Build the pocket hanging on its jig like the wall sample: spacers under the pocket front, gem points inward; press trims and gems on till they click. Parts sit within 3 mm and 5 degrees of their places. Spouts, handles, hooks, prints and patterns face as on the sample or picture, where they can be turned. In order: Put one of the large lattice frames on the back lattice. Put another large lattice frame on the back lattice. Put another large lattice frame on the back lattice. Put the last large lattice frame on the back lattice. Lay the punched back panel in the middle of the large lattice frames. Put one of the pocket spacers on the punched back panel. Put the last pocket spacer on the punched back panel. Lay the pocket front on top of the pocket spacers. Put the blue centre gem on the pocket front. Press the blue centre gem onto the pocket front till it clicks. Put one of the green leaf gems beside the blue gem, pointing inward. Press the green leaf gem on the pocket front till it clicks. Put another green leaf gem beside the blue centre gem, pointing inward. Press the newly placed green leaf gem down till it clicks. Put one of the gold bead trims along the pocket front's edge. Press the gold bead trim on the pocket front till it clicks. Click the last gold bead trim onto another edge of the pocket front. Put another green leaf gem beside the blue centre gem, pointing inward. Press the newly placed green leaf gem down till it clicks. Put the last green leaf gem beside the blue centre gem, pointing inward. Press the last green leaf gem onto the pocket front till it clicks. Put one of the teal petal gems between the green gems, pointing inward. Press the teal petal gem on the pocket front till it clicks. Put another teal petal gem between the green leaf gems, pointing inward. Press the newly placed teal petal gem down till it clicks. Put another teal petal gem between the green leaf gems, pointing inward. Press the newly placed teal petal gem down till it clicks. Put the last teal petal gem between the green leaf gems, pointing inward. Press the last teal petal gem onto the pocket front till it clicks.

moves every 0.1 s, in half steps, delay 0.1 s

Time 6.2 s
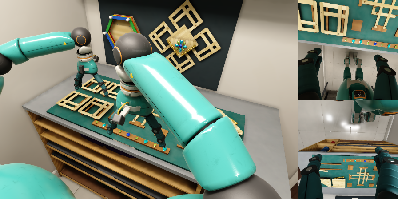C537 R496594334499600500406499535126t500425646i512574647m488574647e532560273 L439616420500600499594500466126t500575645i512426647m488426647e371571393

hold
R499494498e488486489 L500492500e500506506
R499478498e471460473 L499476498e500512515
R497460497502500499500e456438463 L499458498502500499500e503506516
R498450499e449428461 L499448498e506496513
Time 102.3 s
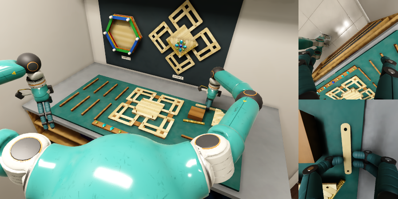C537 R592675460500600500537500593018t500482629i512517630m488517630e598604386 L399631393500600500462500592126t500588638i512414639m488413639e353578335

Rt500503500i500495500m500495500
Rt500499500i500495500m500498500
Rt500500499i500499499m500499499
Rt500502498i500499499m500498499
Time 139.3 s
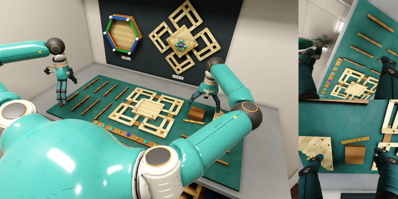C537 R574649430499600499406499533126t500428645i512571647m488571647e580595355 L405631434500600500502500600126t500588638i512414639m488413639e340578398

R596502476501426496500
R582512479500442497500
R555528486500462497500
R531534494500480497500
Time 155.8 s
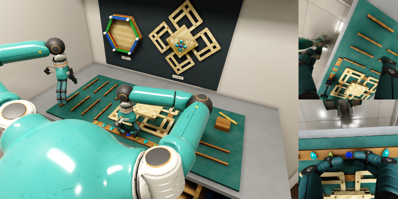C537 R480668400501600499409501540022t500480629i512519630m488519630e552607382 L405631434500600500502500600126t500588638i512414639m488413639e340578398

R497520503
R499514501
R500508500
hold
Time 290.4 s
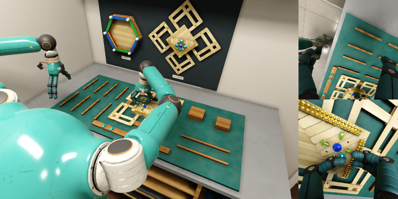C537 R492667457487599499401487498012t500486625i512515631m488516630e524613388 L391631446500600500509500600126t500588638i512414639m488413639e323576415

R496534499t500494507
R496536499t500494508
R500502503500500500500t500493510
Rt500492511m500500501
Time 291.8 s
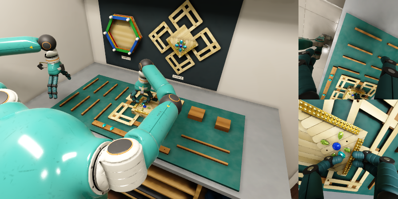C537 R491664457488599499401488500023t500477635i512516631m488517631e525612387 L391632446500600500509500600126t500588638i512414639m488413639e323576415

R442490423497534495500t500506495
R433500409495540493500
R433502406495546493500t500505497e513516488
R430502407495548493500e504508495
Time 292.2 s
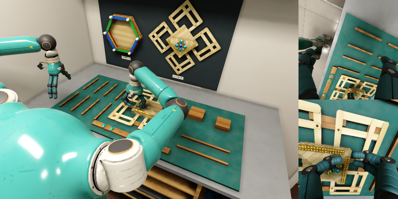C537 R481661442492600501403492523021t500479631i512517631m488517631e531615384 L391632446500600500509500600126t500588638i512414639m488413639e323576415

R430500407495548493500e496490505
R433502409494544495500e489488509
R436500415493538496500e484478513
R447512429494528498500e484486513
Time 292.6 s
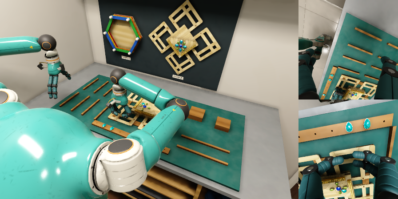C537 R466661422498600501416498555018t500481630i512517631m488517631e531614384 L390632446500600500509500600126t500588638i512414639m488413639e323576415

R462524449496518499500
R479532472
R492526491
R500516497
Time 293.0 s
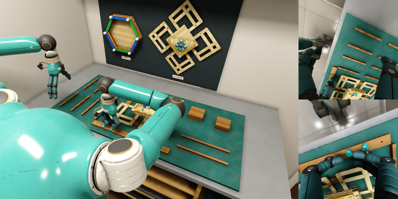C537 R457665410500600499425501566018t500482630i512517631m488517631e528614386 L391632446500600500509500600126t500588638i512414639m488413639e323576415

R500506500
R500502500
hold
R500500500
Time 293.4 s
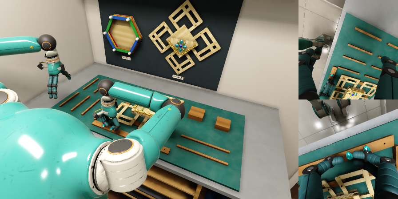C537 R457667410499600498425501566018t500482630i512517631m488517631e528616385 L391632446500600500509500600126t500588638i512414639m488413639e323576415

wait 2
R500508506501502498500
R501518508503502497500
R499520507
R500518503
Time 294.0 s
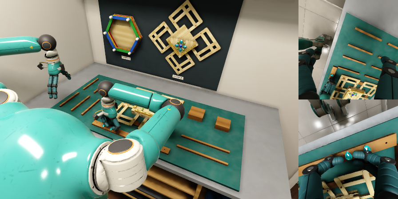C537 R457669411500600499426501567018t500482630i512517631m488517631e527617385 L391632446500600500509500600126t500588638i512414639m488413639e323576415

hold
hold
hold
Rt500504500i500495500m500495500
hold
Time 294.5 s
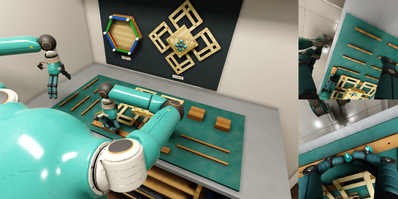C537 R457671411500600499426501567018t500482630i512517631m488517631e527618385 L391632446500600500509500600126t500588638i512414639m488413639e323576415

Rt500504500i500495500m500495500
Rt500504500i500495500m500494500
Rt500499500i500495500m500499499
R500502500i500495500
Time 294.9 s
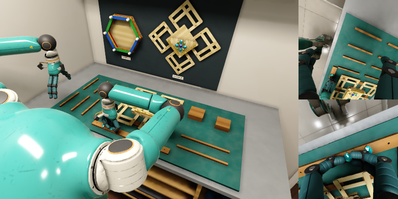C537 R457671411500600499426501567010t500485630i512511631m488513632e527618385 L391632446500600500509500600126t500588638i512414639m488413639e323576415

Ri500495500
Rt500503499i500500499m500497499
Rt500504498m500497499
Ri500500499
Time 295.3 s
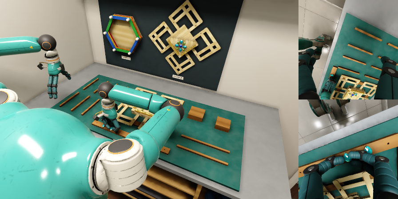C537 R457671411500600499426501567010t500484630i512508630m488512631e527618385 L390632446500600500509500600126t500588638i512414639m488413639e323576415

hold
hold
R500496500
R500490500
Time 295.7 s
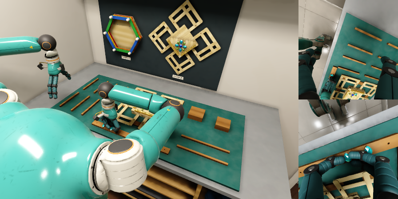C537 R457671411500600499426501567009t500484630i512508630m488513631e527618385 L391632446500600500509500600126t500588638i512414639m488413639e323576415

R500484500500504500500t500502499m500497499
R500476500500508500500t500501500
R502460501500522500500t500501500i500499500m500499500
R502458501500528500500t500504501i500496501m500496501
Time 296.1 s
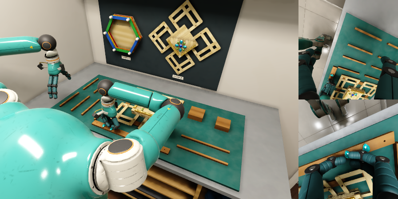C537 R457666411500600499429501571005t500487629i512508630m488510630e527616386 L391632446500600500509500600126t500588638i512414639m488413639e323576415

R500478503500518500500t500505501
Rm500496501
Rt500504500i500498500m500497500
R500500500t500501499m500499499
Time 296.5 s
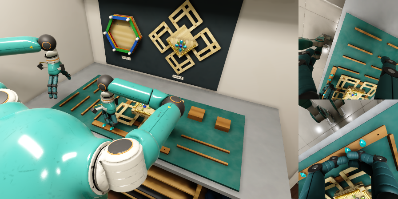C537 R458662411500600499438501578000t500492630i512505631m488506631e527614386 L391632446500600500509500600126t500588638i512414639m488413639e323576415

R500494500t500501499i500498499m500498499
R500486500t500501499
R498486499500490500500t500499500i500500499m500501500
R498490499500476500500t500494500i500507500m500507500
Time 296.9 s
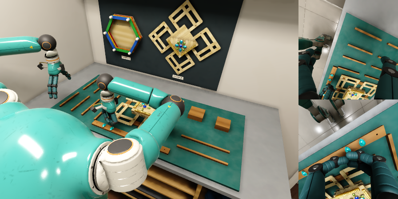C537 R458660411500600499437501578000t500493629i512504630m488504630e527613386 L391632446500600500509500600126t500588638i512414639m488413639e323576415

R497510500500474500500t500490502i500513501m500512501
R497534500500482500500t500490501i500513501m500512501
R498540499
R500528500m500504500
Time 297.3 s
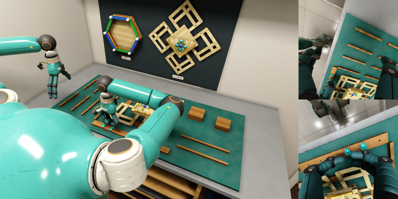C537 R457664411501600499426501567014t500483630i512515631m488515631e527614386 L391632446500600500509500600126t500588638i512414639m488413639e323576415

R500516500
hold
hold
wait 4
R501508498
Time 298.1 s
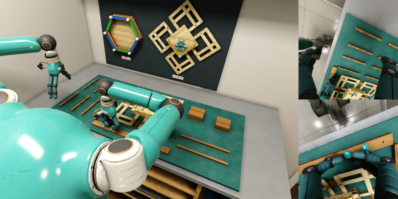C537 R457667411500600499426501567019t500481630i512517631m488517631e527616386 L391632446500600500509500600126t500588638i512414639m488413639e323576415

R503518497
R503522497
R501518498
R500510500
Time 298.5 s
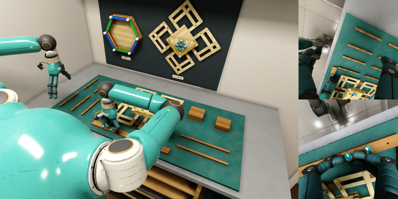C537 R457670411500600499426501567019t500481630i512517631m488517631e527618385 L391632446500600500509500600126t500588638i512414639m488413639e323576415

hold
hold
Rt500506500i500495500m500495500
hold
Ri500495500m500495500
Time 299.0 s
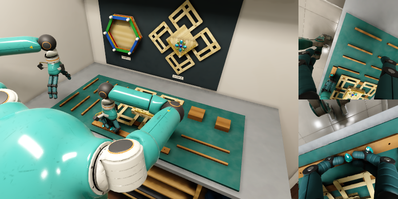C537 R457671411500600499426501567015t500484630i512516631m488516631e527619385 L391632446500600500509500600126t500588638i512414639m488413639e323576415

Rt500501500i500495500m500498500
Rt500499499i500495500m500499499
Ri500495500
Rt500501498i500499499m500498499
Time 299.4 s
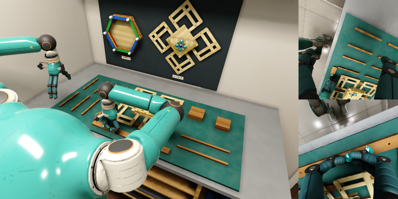C537 R457671411500600499426501567010t500485630i512510631m488514631e527619385 L391632446500600500509500600126t500588638i512414639m488413639e323576415

Rt500503498m500498499
Rm500497499
Rt500503499i500500499
Rm500497499
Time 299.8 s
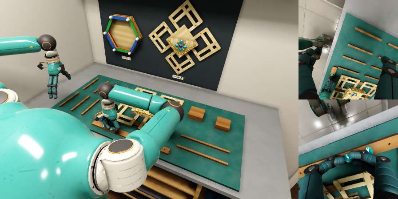C537 R457671411500600499426501567010t500485629i512510630m488514631e527619385 L391632446500600500509500600126t500588638i512414639m488413639e323576415

hold
hold
R500496500
R500490500
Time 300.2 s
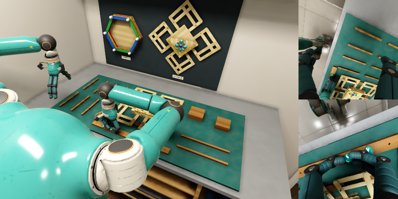C537 R457671411500600499426501567010t500485629i512510630m488514631e527619385 L391632446500600500509500600126t500588638i512414639m488413639e323576415

R500482500499502502500
R500474500499506502500
R502462501500522500500
R506454505498540499500
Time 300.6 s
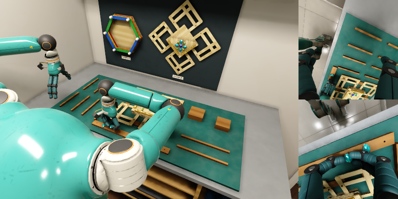C537 R457666411500600499429501570010t500485629i512510630m488515631e527617385 L391632446500600500509500600126t500588638i512414639m488413639e323576415

R521460518498558499500
R535476530500570500500e524460494
R547490537501578498500e527460489
R552496541501580498500e524482487
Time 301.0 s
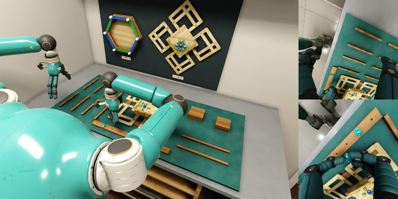C537 R463659415500600499467501594010t500485629i512510630m488515631e530611385 L391632446500600500509500600126t500588638i512414639m488413639e323576415

R549500538500580500500e519500487
R549500538500582500500e517500489
R547500537501582498500
R547500537501580498500
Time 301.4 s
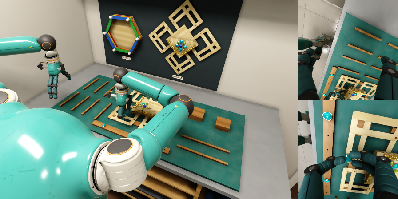C537 R474659424501600499528501596010t500485629i512510630m488515631e534609382 L391632446500600500509500600126t500588638i512414639m488413639e323576415

R546500539501580498500
R547500540501580498500
R550500540498580499500
R555500541498580499500
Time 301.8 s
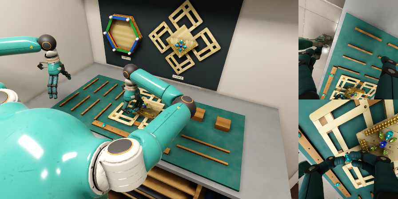C537 R484659432501600499578500563010t500485629i512510630m488515631e537609381 L391632446500600500509500600126t500588638i512414639m488413639e323576415

R556500545500578500500
R558500546501572498500e500492500
R550512540501556498500e497494503
R538522529500536500500
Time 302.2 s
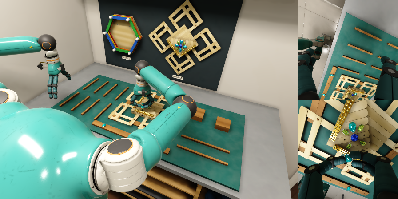C537 R496660442501600497599499512010t500485629i512510630m488515631e537608381 L391632446500600500509500600126t500588638i512414639m488413639e323576415

R520526517500518500500
R508520506
R500512500
hold
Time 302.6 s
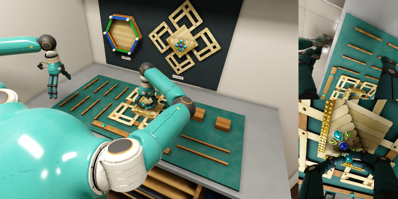C537 R500665445501600497600499499010t500485629i512510630m488515631e536610381 L391632446500600500509500600126t500588638i512414639m488413639e323576415

R499502502500500500500
hold
R500500500t500502500i500498499m500496498
hold
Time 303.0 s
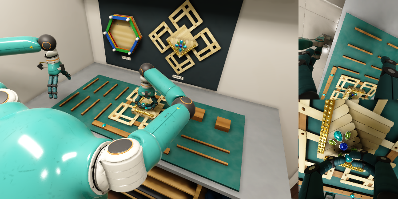C537 R500665445501600497600499499010t500485629i512510630m488515631e536610381 L391632446500600500509500600126t500588638i512414639m488413639e323576415

hold
hold
hold
R500500500503500500500
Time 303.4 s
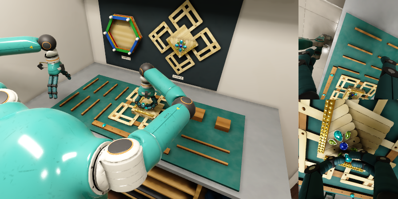C537 R500665445501600497600499500010t500485631i512509630m488514631e536610381 L391632446500600500509500600126t500588638i512414639m488413639e323576415

R499502502
R500504500503500500500
R500504500
hold
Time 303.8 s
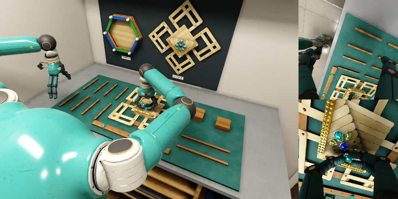C537 R500665445501600499600499500010t500485631i512509630m488514631e537611381 L391632446500600500509500600126t500588638i512414639m488413639e323576415

R500502500
R500504500
R500504500
R500504500
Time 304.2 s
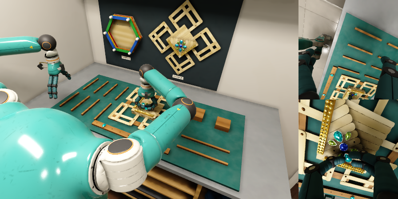C537 R500666445501600499600499500010t500485631i512509630m488514631e537611380 L391632446500600500509500600126t500588638i512414639m488413639e323576415

hold
R500502500
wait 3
Rt500502499i500500499m500498499
Rt500501500i500500499m500499500
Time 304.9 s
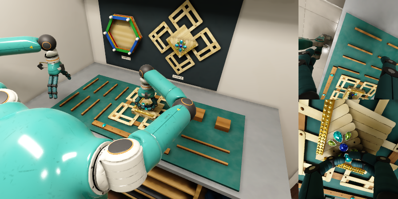C537 R500667445501600499600499500010t500485631i512509630m488514631e537611380 L391632446500600500509500600126t500588638i512414639m488413639e323576415

Rt500499500i500501500m500501500
Rt500497500i500502501m500502500
Ri500503501m500503500
Rm500501500
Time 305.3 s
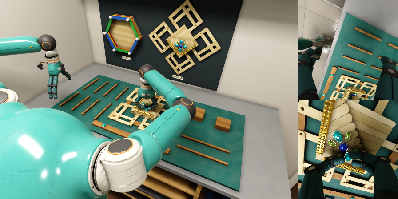C537 R500667445501600499600499500012t500484630i512510630m488515631e537611380 L391632446500600500509500600126t500588638i512414639m488413639e323576415

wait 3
Rt500498501
R500500500
hold
hold
R500500500500494500500
R500502500500486500500
R500502500500482500500
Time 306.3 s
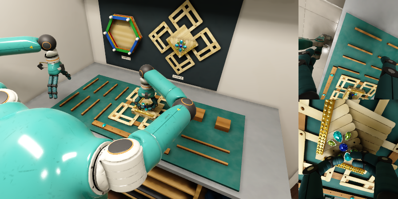C537 R500666445501600499600499501015t500482631i512512630m488516631e537611380 L391632446500600500509500600126t500588638i512414639m488413639e323576415

R501502498500484500500
R501502498500490500500
hold
hold
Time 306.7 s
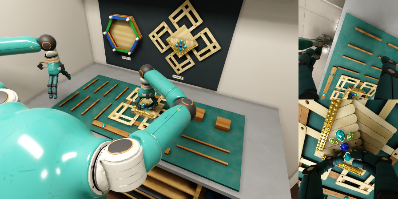C537 R500666445501600499599499512015t500481631i512512630m488516631e537611380 L391632446500600500509500600126t500588638i512414639m488413639e323576415

Rt500505499i500499500m500496499
R500502500t500504498m500498499
Rm500498499
Rt500502499i500499500
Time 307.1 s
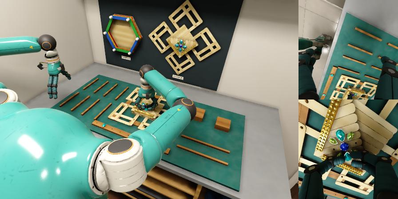C537 R500667445501600499599499512011t500485629i512512630m488513630e537611380 L391632446500600500509500600126t500588638i512414639m488413639e323576415

Ri500499500m500499500
Rt500500501i500500501
Rt500501500i500499500m500498500
Rm500499500
Rt500502499
Rt500501500i500501500
hold
hold
hold
R500502500
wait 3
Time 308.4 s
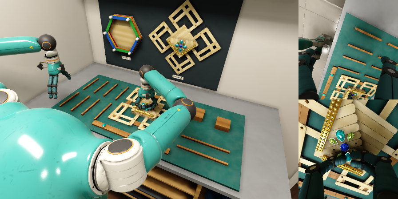C537 R500667445501600499599499512007t500487629i512511630m488512630e537611380 L391632446500600500509500600126t500588638i512414639m488413639e323576415

R500500500500496500500
R500500500500490500500
R500500500500484500500
R500500500500480500500t500500501
R500500500500482500500
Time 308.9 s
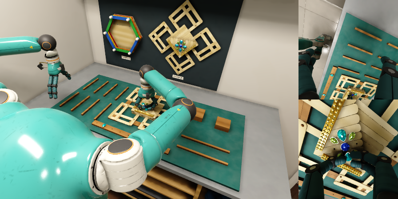C537 R500667445501600499598499519007t500487629i512511630m488512630e537611380 L391632446500600500509500600126t500588638i512414639m488413639e323576415

R500500500500488500500
hold
hold
hold
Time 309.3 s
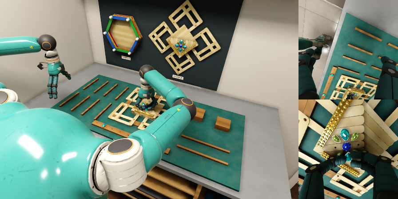C537 R500667445501600499596500528007t500487630i512511630m488512630e537611380 L391632446500600500509500600126t500588638i512414639m488413639e323576415

hold
Rt500501499
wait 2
R500500500500492500500
R500500500500484500500
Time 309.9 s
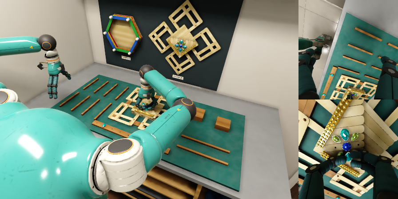C537 R500667445501600499596500528007t500488629i512511630m488512630e537611380 L391632446500600500509500600126t500588638i512414639m488413639e323576415

R502500501500482500500
R502500501500484500500
R500500500500490500500t500500501
hold
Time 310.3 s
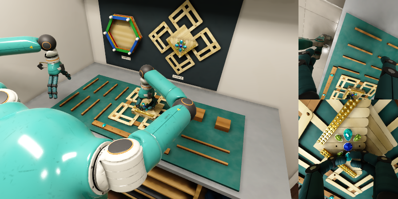C537 R500667445501600499591500540007t500488629i512511630m488512630e537611380 L391632446500600500509500600126t500588638i512414639m488413639e323576415

hold
hold
Rt500499500
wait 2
R500502500501496498500
R500502500500494497500
R500502500498492499500
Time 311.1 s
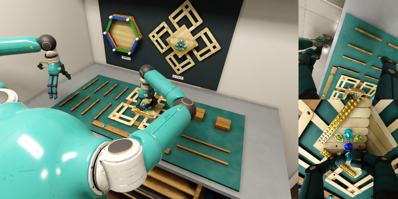C537 R500667445501600500591499542008t500487629i512511630m488512630e537611380 L391632446500600500509500600126t500588638i512414639m488413639e323576415

R502500501500492500500t500501500
hold
hold
R500502500
